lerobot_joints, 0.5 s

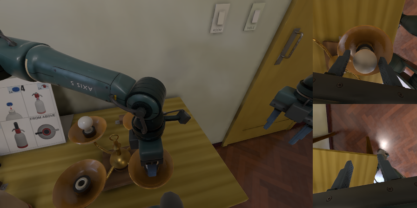R joints 122 68 -117 114 -79 88 93, 401 -321 215, 1 0 -100, -76 -64 -1, 54. L joints 107 23 -103 124 -80 76 -160, 312 41 169, 0 0 -100, -98 -22 0, 62. Torso joints 349. Base. Camera 114 8 528, 77 7 -63, 9 -100 0
{"right_j1.pos": 122.0, "right_j2.pos": 68.4, "right_j3.pos": -116.6, "right_j4.pos": 114.1, "right_j5.pos": -78.8, "right_j6.pos": 88.2, "right_j7.pos": 92.8, "right_grip.pos": 49, "left_j1.pos": 106.7, "left_j2.pos": 23.3, "left_j3.pos": -103.1, "left_j4.pos": 123.7, "left_j5.pos": -80.4, "left_j6.pos": 76.2, "left_j7.pos": -160.0, "left_grip.pos": 56, "t1.pos": 349.0, "forward.pos": 0.0, "left.pos": 0.0, "turn_left.pos": 0.0}

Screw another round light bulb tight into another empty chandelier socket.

{"right_j1.pos": 122.0, "right_j2.pos": 68.4, "right_j3.pos": -116.6, "right_j4.pos": 114.1, "right_j5.pos": -78.8, "right_j6.pos": 88.2, "right_j7.pos": 92.8, "right_grip.pos": 49, "left_j1.pos": 110.9, "left_j2.pos": 25.1, "left_j3.pos": -97.7, "left_j4.pos": 122.9, "left_j5.pos": -73.1, "left_j6.pos": 80.8, "left_j7.pos": -161.4, "left_grip.pos": 56, "t1.pos": 349.0, "forward.pos": 0.0, "left.pos": 0.0, "turn_left.pos": 0.0}
